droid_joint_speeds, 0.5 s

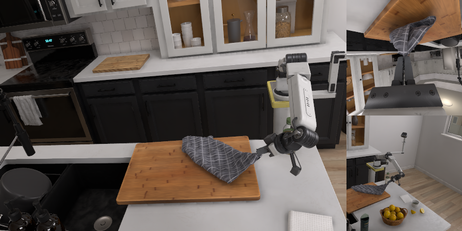R joints 4 59 54 -43 97 -53, 637 -169 159, -45 -65 -62, 82 -57 0, 2. Camera 1486 -233 819, -84 -23 -49, -17 97 -16

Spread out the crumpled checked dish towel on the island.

[-0.12, 0.44, -0.46, 0.23, -0.05, 0.09, 1.00]
